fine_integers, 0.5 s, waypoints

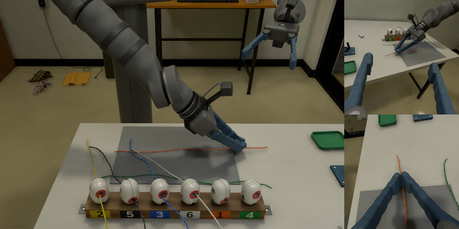R 630 166 29, 17 70 -69, 97 -23 0, 0. L 444 334 161, 68 -68 -27, -71 -71 0, 124. Camera 1130 -154 520, -79 23 -57, 28 96 0
62969,16550,2886,-19682,-15600,-8430,0,44423,33425,16082,20273,-8401,15339,12400

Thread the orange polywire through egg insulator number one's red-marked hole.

64771,16000,6805,-21468,-13817,-9188,0,44414,33431,16086,20271,-8408,15348,12400
